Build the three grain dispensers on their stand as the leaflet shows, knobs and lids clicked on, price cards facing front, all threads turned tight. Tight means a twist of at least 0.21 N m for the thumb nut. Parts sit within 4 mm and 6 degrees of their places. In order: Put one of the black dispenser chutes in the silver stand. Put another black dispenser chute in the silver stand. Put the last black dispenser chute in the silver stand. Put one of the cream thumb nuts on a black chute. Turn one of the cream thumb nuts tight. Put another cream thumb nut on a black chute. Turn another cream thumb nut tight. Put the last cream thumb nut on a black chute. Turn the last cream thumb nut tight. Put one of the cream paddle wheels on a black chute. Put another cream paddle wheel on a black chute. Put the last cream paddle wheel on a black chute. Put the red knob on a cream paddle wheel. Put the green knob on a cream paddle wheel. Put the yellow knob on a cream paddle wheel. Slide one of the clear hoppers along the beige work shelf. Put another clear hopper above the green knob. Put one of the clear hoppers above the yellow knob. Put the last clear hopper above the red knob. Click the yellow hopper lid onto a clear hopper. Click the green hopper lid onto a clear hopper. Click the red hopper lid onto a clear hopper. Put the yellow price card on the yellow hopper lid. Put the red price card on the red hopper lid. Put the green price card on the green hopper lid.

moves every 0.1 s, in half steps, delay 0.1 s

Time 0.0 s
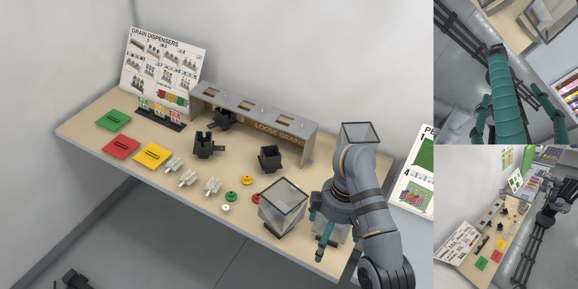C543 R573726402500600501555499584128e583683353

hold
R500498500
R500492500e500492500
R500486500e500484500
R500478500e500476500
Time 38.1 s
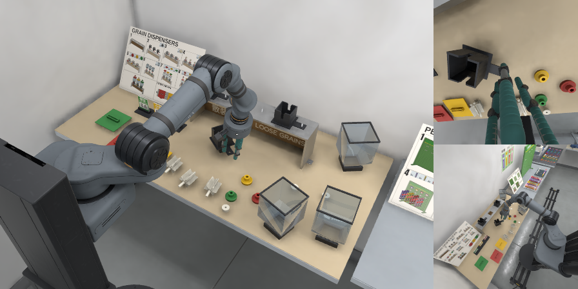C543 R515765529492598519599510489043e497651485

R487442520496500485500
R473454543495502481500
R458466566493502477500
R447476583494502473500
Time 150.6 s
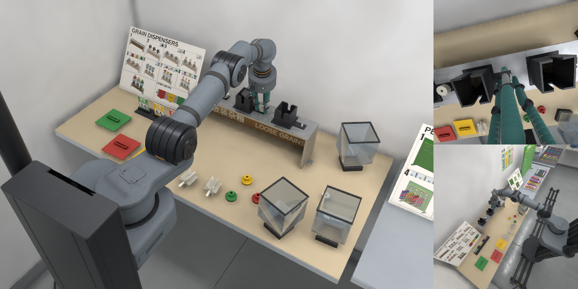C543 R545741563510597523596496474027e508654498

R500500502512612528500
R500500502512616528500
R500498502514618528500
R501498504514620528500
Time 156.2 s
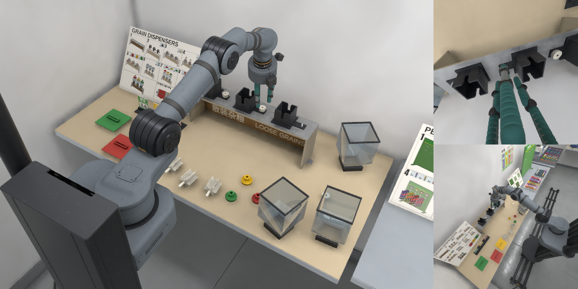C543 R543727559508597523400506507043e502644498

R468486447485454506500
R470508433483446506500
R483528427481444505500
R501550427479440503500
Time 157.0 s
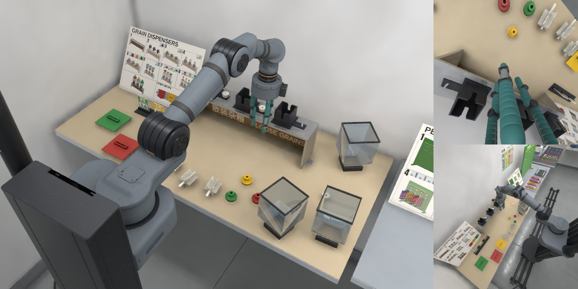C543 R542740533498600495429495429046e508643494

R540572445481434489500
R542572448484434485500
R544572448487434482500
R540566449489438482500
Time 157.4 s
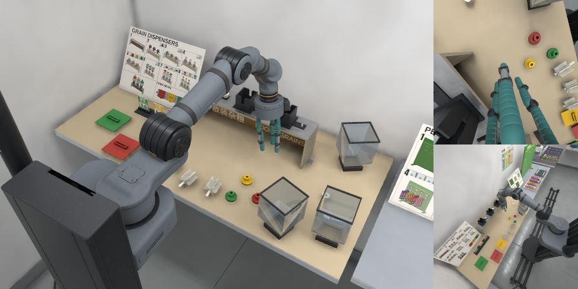C543 R551756520513598484472488405046e511650495

R534556459490446484500
R519532479496468489500
hold
R500500502
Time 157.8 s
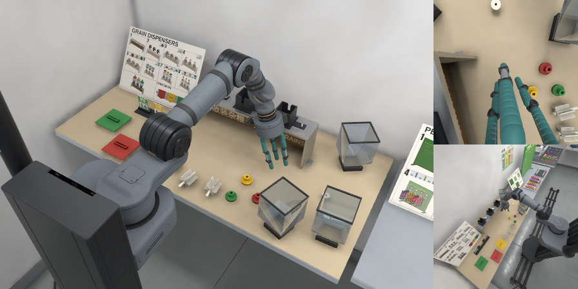C543 R557766513527595485502484401046e512652494

R500500500
hold
B500493499
B499479498
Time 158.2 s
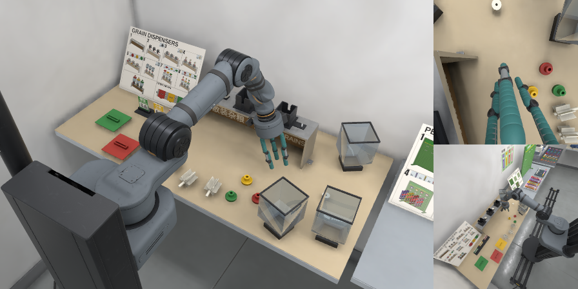C543 R557766513527595485502484401046e512652494

B499464497
B499453496
B498445495
B499442495
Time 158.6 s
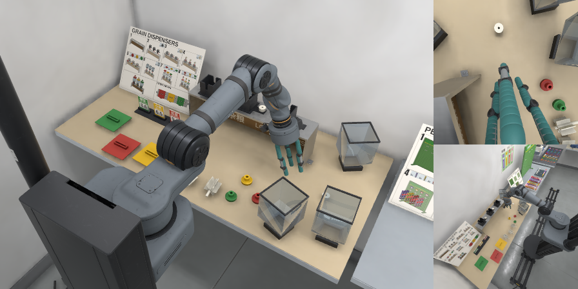C543 R572766503527595484501484401046e524652486

B499442495
B499447495
B500455495
B500467497
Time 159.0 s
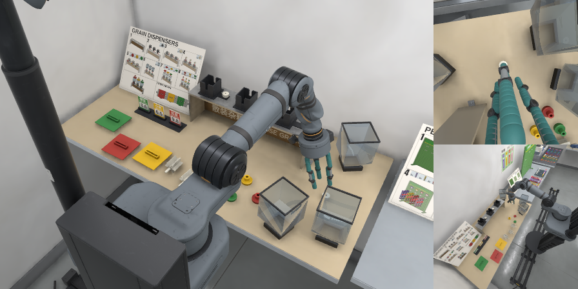C543 R597766486526595484499484401046e551652468

B500481498
hold
hold
hold
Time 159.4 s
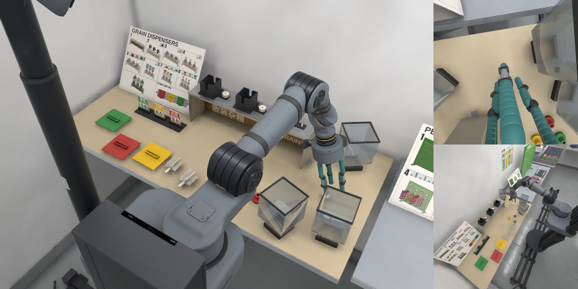C543 R601766483526595484499484401046e555652466

hold
hold
hold
hold
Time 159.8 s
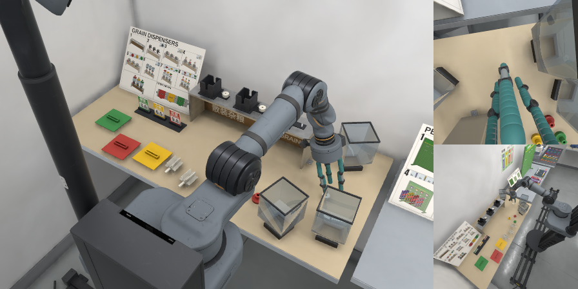C543 R601766483526595484499484401046e555652466

hold
R497512506499488496500
R492524511499474494500
R487528516499470494500
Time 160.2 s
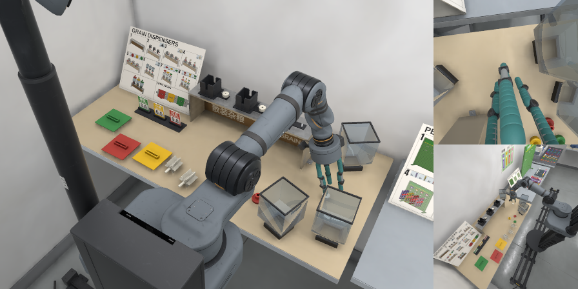C543 R601768484529594485505483402046e555652466

R490524515499474494500
R495514507499486496500
hold
hold
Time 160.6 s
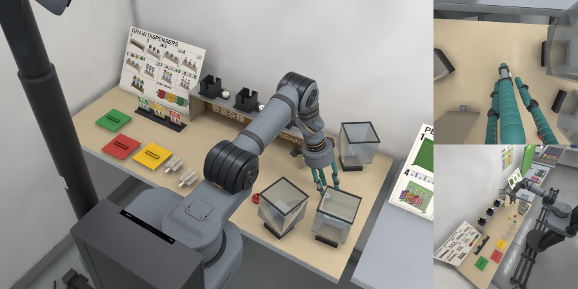C543 R599772486534593489519482403046e552654469

R500500500
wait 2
R500510500500514500500
R502518498500530500500
R505524497500532500500
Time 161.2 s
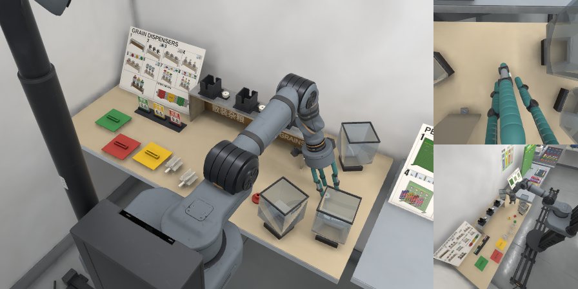C543 R599774486533593486511482402046e552656469

R507526497500524500500
R509530493500512498500
R511530494
R507518497
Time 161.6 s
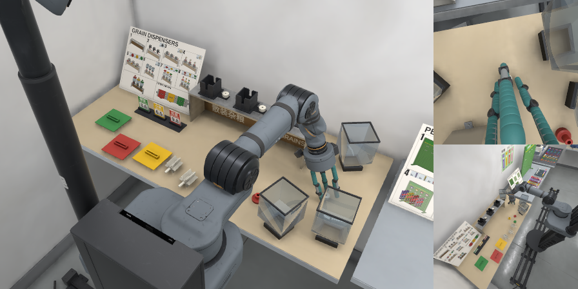C543 R600780485531593481496481402046e553665470

R502506500502500500500
hold
R500500500500500500460
R502500500500500500460
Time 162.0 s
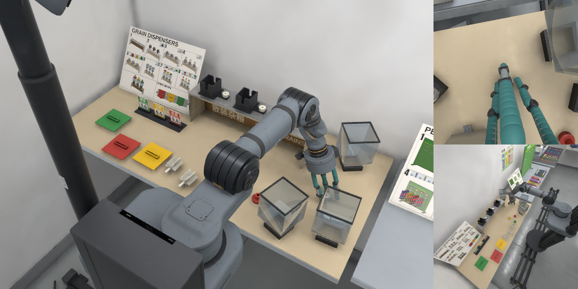C543 R601781485531593482496482402046e553667469

R500500500500500500460
R500500500500500500460
R500500500500498500466
hold
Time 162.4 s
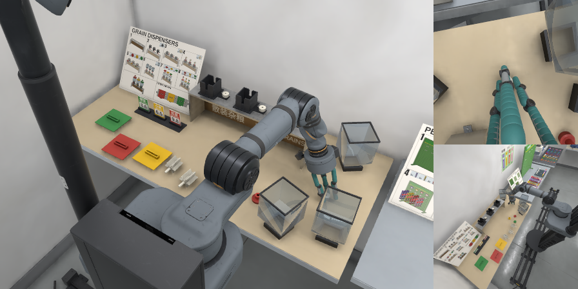C543 R601781485531593482496482402033e554667469

hold
hold
hold
hold
R500466502500492500500
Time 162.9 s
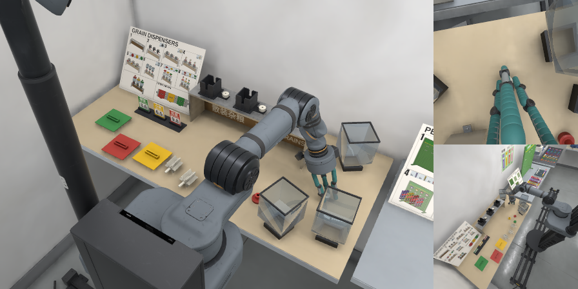C543 R601781485531593482497482402033e554667469

R497430506500480500500
R490414513500460500500
R485414522498442500500
R475420535498434502500
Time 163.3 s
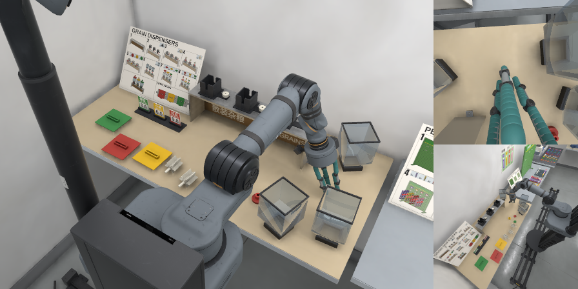C543 R600769486535593488514483402033e552653468

R467430546498434502500
R461438555498434502500
R456446562498432502500
R454454566500432502500
